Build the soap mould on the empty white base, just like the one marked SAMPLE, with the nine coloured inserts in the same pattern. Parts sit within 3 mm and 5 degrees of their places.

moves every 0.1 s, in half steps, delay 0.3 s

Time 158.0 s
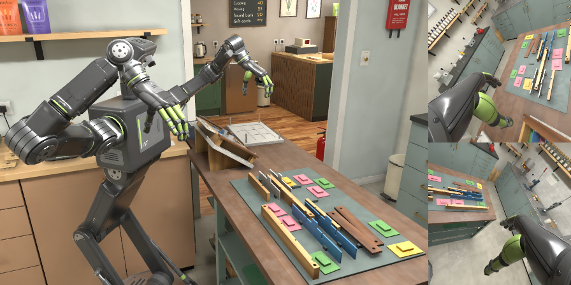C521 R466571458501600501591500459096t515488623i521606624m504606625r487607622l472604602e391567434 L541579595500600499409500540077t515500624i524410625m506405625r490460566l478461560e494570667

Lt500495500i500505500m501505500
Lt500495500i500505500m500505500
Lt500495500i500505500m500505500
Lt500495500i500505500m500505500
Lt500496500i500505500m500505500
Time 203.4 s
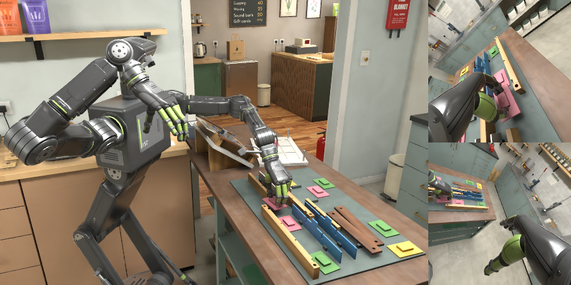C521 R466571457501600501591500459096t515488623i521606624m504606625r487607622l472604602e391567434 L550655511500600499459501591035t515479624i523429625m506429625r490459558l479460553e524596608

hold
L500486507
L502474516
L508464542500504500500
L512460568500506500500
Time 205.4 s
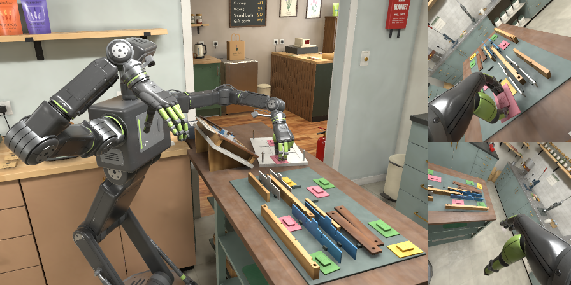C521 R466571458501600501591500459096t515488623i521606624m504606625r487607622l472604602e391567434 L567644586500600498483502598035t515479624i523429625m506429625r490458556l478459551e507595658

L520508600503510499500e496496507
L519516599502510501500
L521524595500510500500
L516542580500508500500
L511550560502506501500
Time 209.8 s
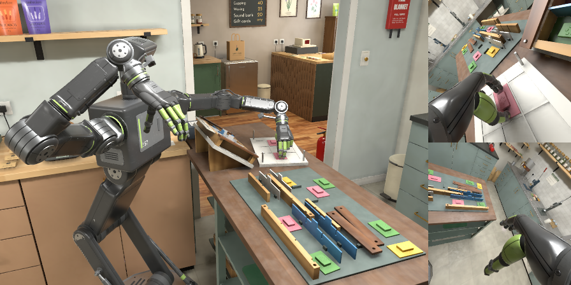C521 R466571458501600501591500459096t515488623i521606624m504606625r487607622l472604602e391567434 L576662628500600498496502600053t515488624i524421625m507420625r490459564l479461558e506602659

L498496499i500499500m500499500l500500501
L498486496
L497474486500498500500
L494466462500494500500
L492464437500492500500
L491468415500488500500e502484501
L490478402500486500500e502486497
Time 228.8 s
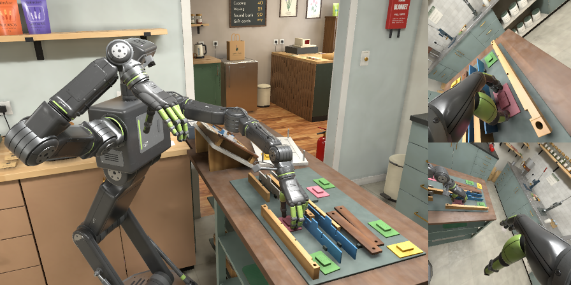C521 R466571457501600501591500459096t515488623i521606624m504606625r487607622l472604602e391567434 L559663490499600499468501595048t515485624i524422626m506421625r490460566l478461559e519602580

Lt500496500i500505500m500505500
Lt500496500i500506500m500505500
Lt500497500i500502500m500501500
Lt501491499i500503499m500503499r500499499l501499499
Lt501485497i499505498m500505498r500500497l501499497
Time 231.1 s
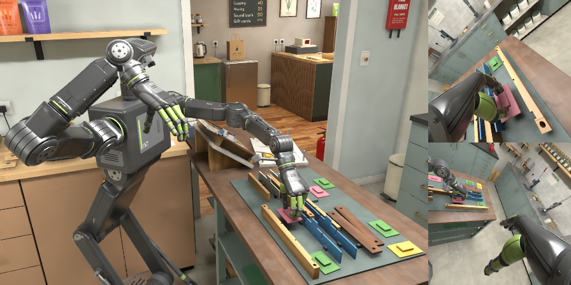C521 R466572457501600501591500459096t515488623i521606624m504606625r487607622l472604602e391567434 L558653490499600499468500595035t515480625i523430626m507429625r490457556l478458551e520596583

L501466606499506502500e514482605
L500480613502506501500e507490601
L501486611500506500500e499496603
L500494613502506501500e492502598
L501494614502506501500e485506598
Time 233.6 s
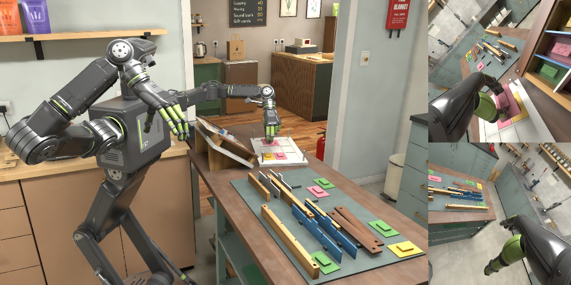C521 R466571458501600501591500459096t515488623i521606624m504606625r487607622l472604602e391567434 L560643633500600498493502600035t515480625i523430626m507429625r490457556l478458551e490594674

L498554532
L498536513
L498516503
hold
L497496498
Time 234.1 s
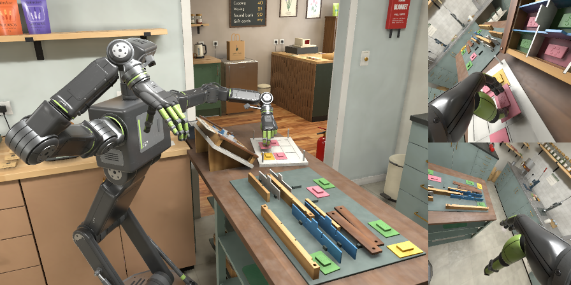C521 R466571458500600501591500459096t515488623i521606624m504606625r487607622l472604602e391567434 L561658650499600499496501600035t516479625i524429626m507429626r490457556l478458551e491596673

hold
hold
L498496499500502500500
hold
hold
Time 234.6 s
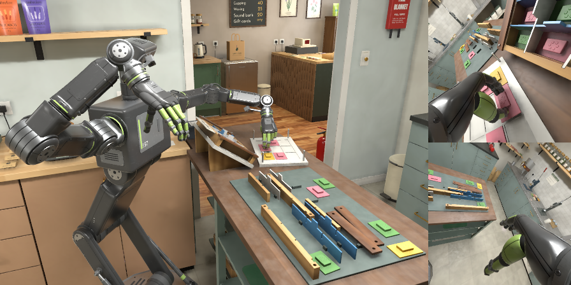C521 R466571458501600501591500459096t515488623i521606624m504606625r487607622l472604602e391567434 L561659650499600499496501600035t516479625i524429626m507429626r490457556l478458551e491597673

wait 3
L496498495
hold
L497496498
hold
hold
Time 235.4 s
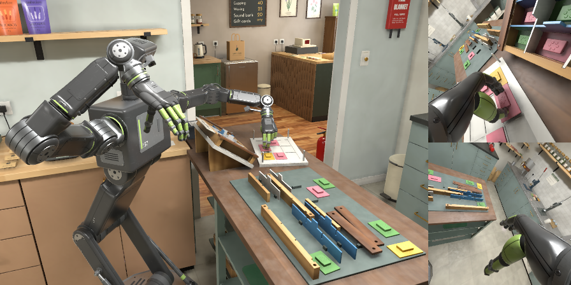C521 R466571458500600501591500459096t515488623i521606624m504606625r487607622l472604602e391567434 L561659649499600499496501600035t516479625i524429626m507429626r490457556l478458551e491597673

hold
L498500499
L497504501
L497506501
L498506499
L498506499
L498504499
hold
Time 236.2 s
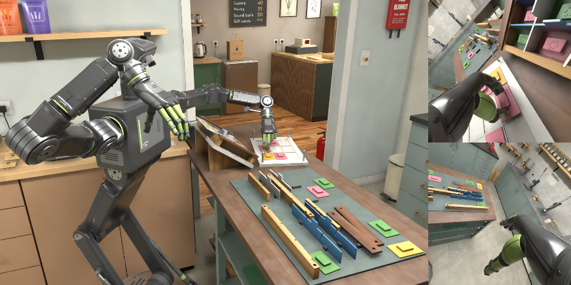C521 R466571458500600501591500459096t515488623i521606624m504606625r487607622l472604602e391567434 L561660650499600499496501600035t516479625i524429626m507429626r490457556l478458551e492597673

hold
Lt501487497i499507498m499506498
Lt500494499i500503499m500503499
Lt500501500i500499500m500499500
L497498501t500503500i500497500m500497500
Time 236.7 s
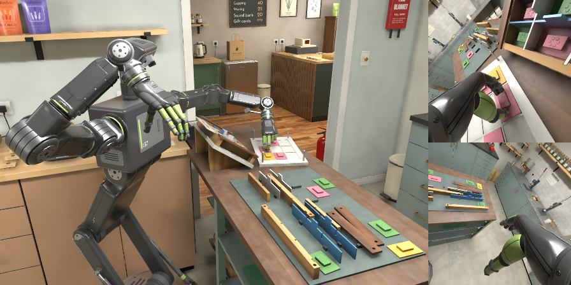C521 R466571458500600501591500459096t515488623i521606624m504606625r487607622l472604602e391567434 L561661649499600499496501600035t515479625i524429626m507429626r490457556l478458551e492597673

Lt500504500i500495500m500495500
Lt500507500i500491500m500492500r500502504l501502502
Lt500504500i500494500m500494500r500501504l500501503
Lr500502507l501502506
L497496498i499500500l500501504
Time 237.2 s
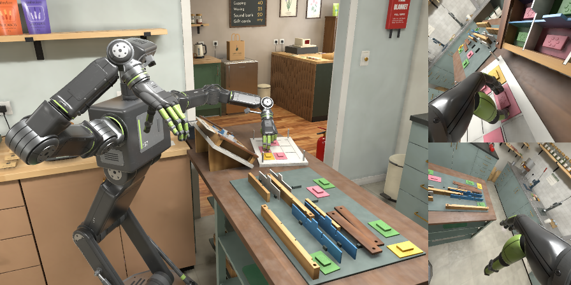C521 R466571458500600501591500459096t515488623i521606624m504606625r487607622l472604602e391567434 L561662650499600499496501600046t515485625i524423626m507423626r490458557l478459551e492597673

L497490498r500499503l500500502
L497480501t500499500r500500502l500500502
L497466501r500500502
L498452499
L497442498r500501501l501500501
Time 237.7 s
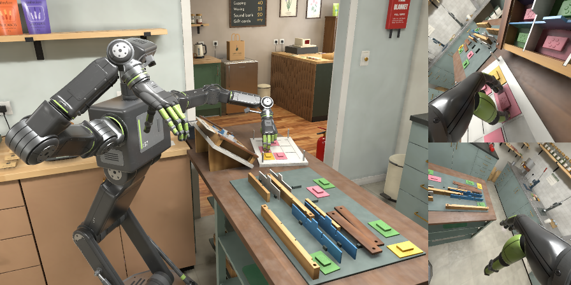C521 R466571458500600501591500459096t515488623i521606624m504606625r487607622l472604602e391567434 L561660649499600499496501600051t515486625i523420626m507420626r490459564l478460557e491597673

L498438499
L498450499
L498466499
L497484501
L498492499
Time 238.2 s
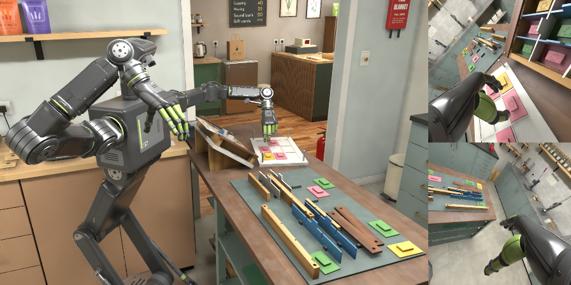C521 R466571458501600501591500459096t515488623i521606624m504606625r487607622l472604602e391567434 L561646649499600499496501600051t515486625i523420626m507420626r490460566l479460559e490595674

hold
hold
hold
B501498500
B507491500
B516481500
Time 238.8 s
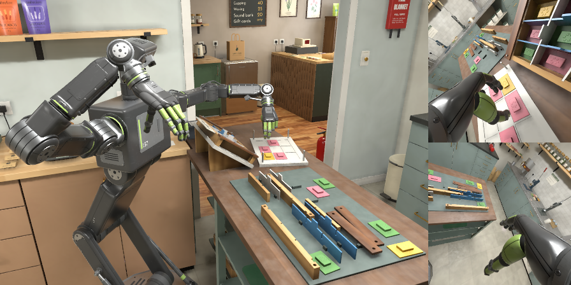C521 R466571458500600501591500459096t515488623i521606624m504606625r487607622l472604602e391567434 L561644649499600499497501600051t515486625i523420626m507420626r490460566l479460559e490594674

B525471500
L503496485 B532462500
B537457500
B538455500
B537457500
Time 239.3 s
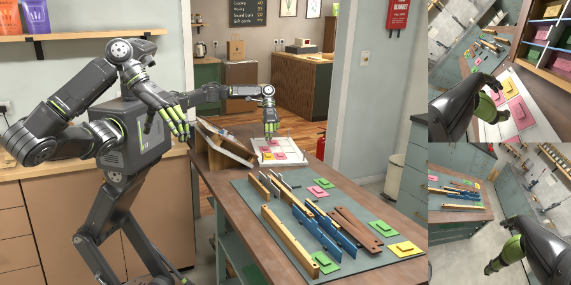C521 R470571443501600501591500459096t515488623i521606624m504606625r487607622l472604602e395568419 L565644635500600499497501600051t515486625i523420626m507420626r490460566l479460559e494594659

B533461501
B526469501
B518479500
B509490499
hold
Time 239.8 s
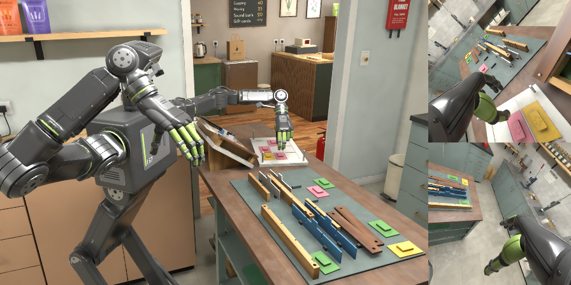C521 R479572416500600501591500459096t515488623i521606624m504606625r487607622l472604602e404567391 L573644608499600500496500600051t515486625i523420626m507420626r490460566l479460559e502594632

hold
hold
hold
hold
hold
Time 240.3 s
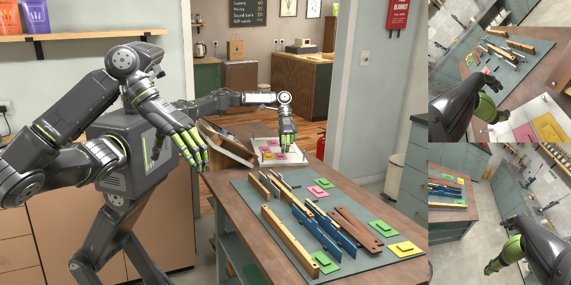C521 R479571413501600500591499459096t515488623i521606624m504606625r487607622l472604602e405567388 L574644604499600499496501600051t515486625i523420626m507420626r490460566l479460559e503594629

hold
hold
L497488493
L498478477500498500500
L498474446500496500500
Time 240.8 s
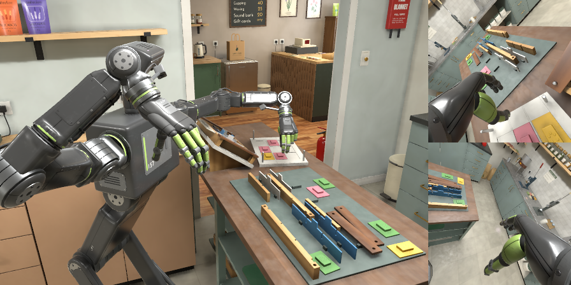C521 R480572412500600501591500459096t515488623i521606624m504606625r487607622l472604602e405567388 L574644603499600499497501600051t515486625i523420626m507420626r490460566l479460559e504594628

R498500496 L496474418500494500500
L497480400501494498500
L497486392501494498500
L496492390500492500500
L496494390498492499500
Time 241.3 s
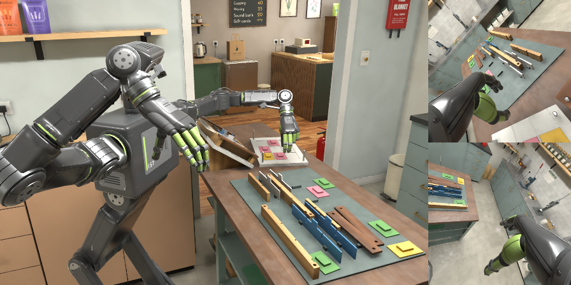C521 R480571412500600501591500459096t515488623i521606624m504606625r487607622l472604602e405567388 L574639587499600500493500600051t515486625i523420626m507420626r490460566l479460559e504594628

L496496390498492499500
L498496391498492499500e535498473
L495498391498492499500e537496467
L495496391498494499500e541500460
L496498390498494499500e543504454
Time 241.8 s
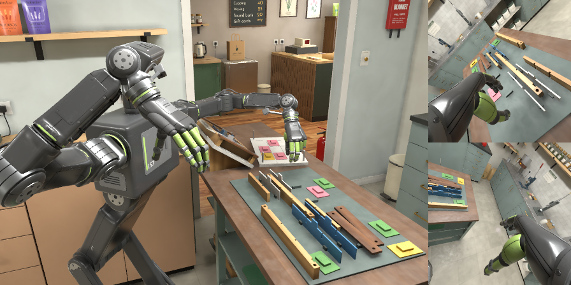C521 R480571412500600501591500459096t515488623i521606624m504606625r487607622l472604602e405567388 L574638560499600500486500599051t515486625i523420626m507420626r490460566l479460559e512594622

L498498391498492499500e543502449
L497498392500492500500e546494442
L497498392500492500500
L495496391498492499500
L495498391498492499500
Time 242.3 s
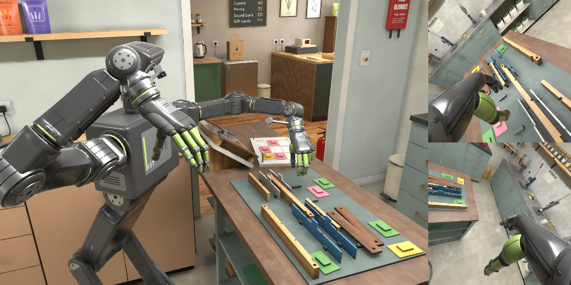C521 R480571412501600501591500459096t515488623i521606624m504606625r487607622l472604602e405567388 L574638529499600499479501598051t515486625i523420626m507420626r490460566l479460559e524594608

L497498392499492497500
L498498391499494497500
L497498392500494500500e529492409
L497498392500492500500e521488406
L497498392498492499500e515492405
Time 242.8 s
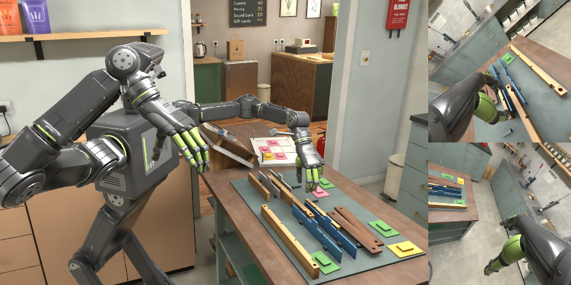C521 R480571412501600501591500459096t515488623i521606624m504606625r487607622l472604602e405567388 L573638496499600499472500596051t515486625i523420626m507420626r490460566l479460559e534594587

L496504394498492499500e510496398
L498510395499492497500
L498516395499492497500
L497530400498494499500
L496544408498494499500
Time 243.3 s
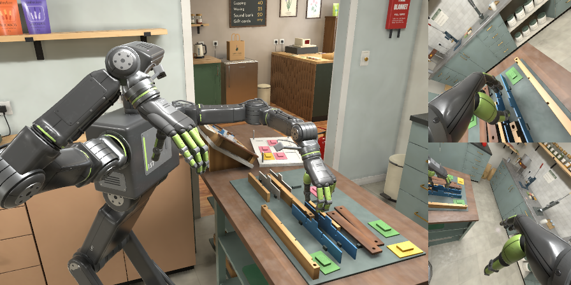C521 R480572411501600501591500459096t515488623i521606624m504606625r487607622l472604602e405567388 L573640466499600499465500594051t515486625i523420626m507420626r490460566l479460559e538592560

L497560428
L499568451498496499500
L500558478
L501540496
L501520503
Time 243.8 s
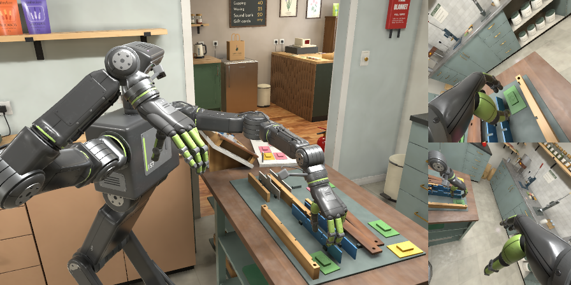C521 R480572411501600501591500459096t515488623i521606624m504606625r487607622l472604602e405567388 L573651444499600499461500592051t515486625i523420626m507420626r490460566l479460559e533600535

hold
hold
hold
hold
hold
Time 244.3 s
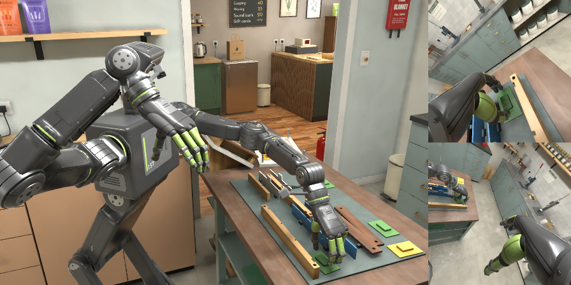C521 R480571411501600501591500459096t515488623i521606624m504606625r487607622l472604602e405567388 L573659441499600499460501592051t515486625i523420626m507420626r490460566l479460559e532603533

hold
hold
hold
L498498506
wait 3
L498498503
L499502504
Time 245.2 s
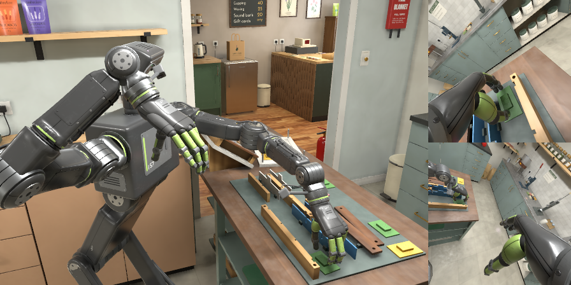C521 R480571411501600501591500459096t515488623i521606624m504606625r487607622l472604602e405567388 L573659442499600499460501592051t515486625i523420626m507420626r490460566l479460559e532603533

L499508504
L499510504502500501500
L498508503
L498508503e497500493
L499508504e497500498
L499508504
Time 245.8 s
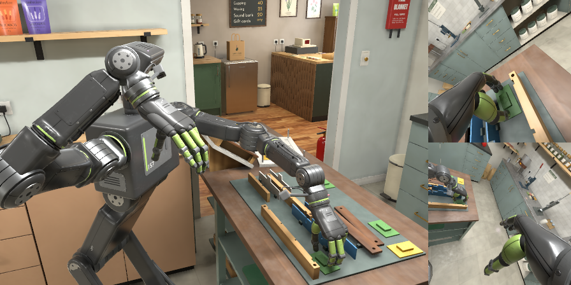C521 R480571411501600501591500459096t515488623i521606624m504606625r487607622l472604602e405567388 L573661442499600500460500592051t515486625i523420626m507420626r490460566l479460559e531604533

L498508503
L498508503
L498498503
hold
hold
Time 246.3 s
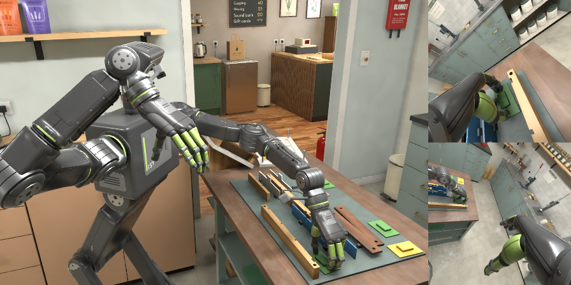C521 R480571411501600501591500459096t515488623i521606624m504606625r487607622l472604602e405567388 L573663442499600499460500592050t515486625i523421626m507421625r490460566l479460559e531605532

hold
Lm499500500
hold
Lt500495500i500505500m500505500
hold
Lt500495500i500506500m500505500
Lt500496500i500506500m500505500
Lt500496500i500506500m500505500
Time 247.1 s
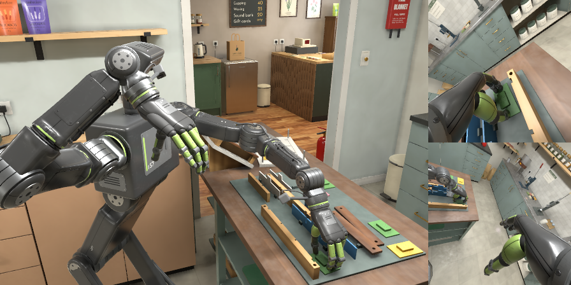C521 R480572411501600501591500459096t515488623i521606624m504606625r487607622l472604602e405567388 L573663442499600499460500592045t515483625i523423626m506423625r490460566l479460559e531605532

Lt499500500i500506500m500505500
Lt500496499i500502499m500501499
Lt501489498i500504499m500503499r500499498l500500499
Lt501483496i499505498m500504498r500500497l500500497
Lt501484497i499507499m500506498r500500497
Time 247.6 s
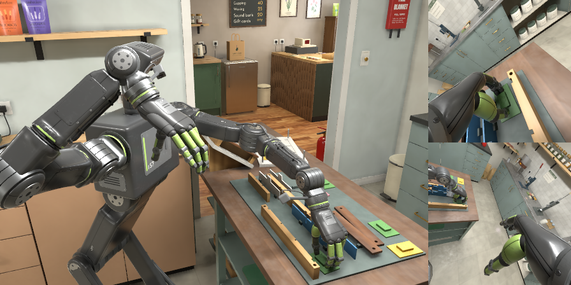C521 R480571411501600501591500459096t515488623i521606624m504606625r487607622l472604602e405567388 L573663442499600499460500592037t515482625i524429626m506429626r490460566l479460559e531605532

L499494502i499508498m500507498r500500497l501499498
L499488502r500500497l501499498
L498478503l501499498
L498466503r500500497l500500498
L498458503
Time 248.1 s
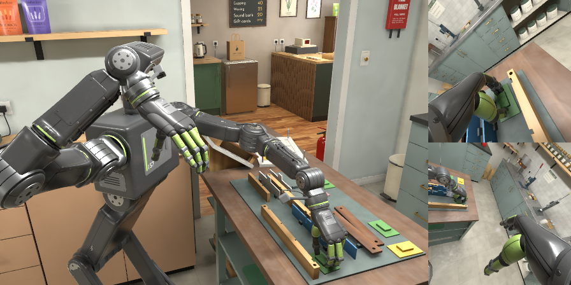C521 R480571411501600501591500459096t515488623i521606624m504606625r487607622l472604602e405567388 L573663442499600500460500592035t515479624i524429625m507428625r490460562l479460556e531604532

L498464503t502485497r500499497l500500498
L498478503
L499488502
Lr500499499l500499499
hold
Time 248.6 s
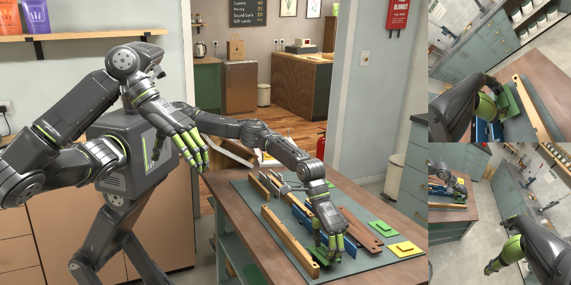C521 R480571411501600501591500459096t515488623i521606624m504606625r487607622l472604602e405567388 L573655442499600500460500592035t515479624i524429625m507429625r490459557l479459552e532600534

hold
Lr499499499
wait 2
L498484506
L498468513498496499500
L496452538498486499500
L496446567500478500500e525454574
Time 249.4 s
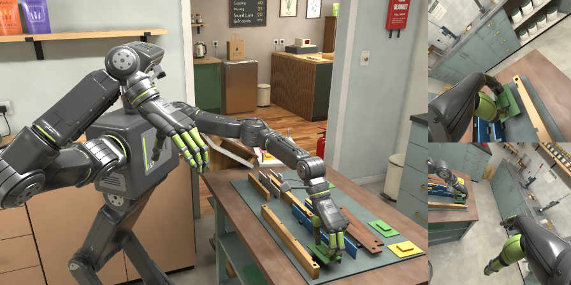C521 R480572411501600501591500459096t515488623i521606624m504606625r487607622l472604602e405567388 L573654442499600500460500592035t516479624i524429625m507429625r490458556l478458551e532600534

L495452590500472500500
L494466604500466500500
L492480610500462500500
L492486610501462503500
L492492610501462503500e495480588
